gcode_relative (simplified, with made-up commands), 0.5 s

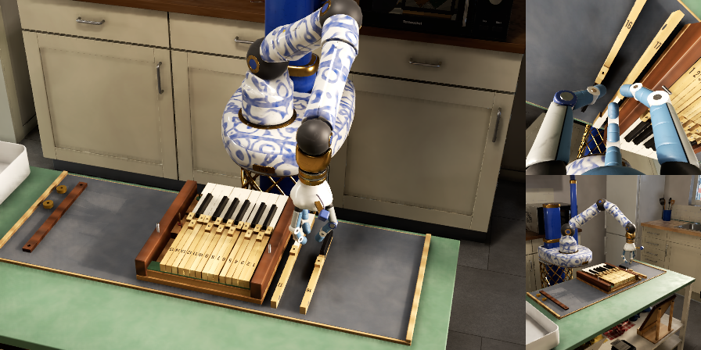R 518 226 107, 0 0 -100, -1 -100 0, 25, tips 0 -21 147, 17 10 147, -18 10 146. Base. Camera 1909 507 1197, -80 -23 -55, -27 96 1

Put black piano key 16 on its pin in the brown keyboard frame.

G91 G1 X1.3 Y13.2 Z-40.1 A0.0 B0.0 C0.0 S25.0
